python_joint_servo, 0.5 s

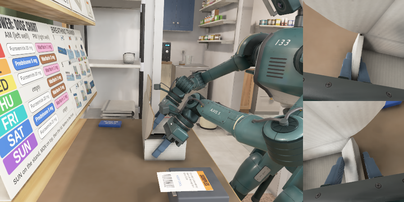R joints 52 36 -69 112 27 -78 71, 513 -108 61, 61 9 -79, 1 -99 -10, 42. L joints 56 32 -78 107 24 -80 74, 518 97 37, 62 0 -79, 0 -100 -1, 9. Torso joints 378. Base. Camera 596 795 387, -8 -97 -24, -100 7 3
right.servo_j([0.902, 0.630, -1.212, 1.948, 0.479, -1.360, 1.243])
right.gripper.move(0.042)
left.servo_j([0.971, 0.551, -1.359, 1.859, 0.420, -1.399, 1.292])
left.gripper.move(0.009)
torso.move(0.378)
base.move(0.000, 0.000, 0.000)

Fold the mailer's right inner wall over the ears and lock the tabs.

right.servo_j([0.894, 0.587, -1.262, 1.889, 0.413, -1.398, 1.229])
right.gripper.move(0.036)
left.servo_j([0.957, 0.548, -1.370, 1.838, 0.402, -1.377, 1.300])
left.gripper.move(0.000)
torso.move(0.377)
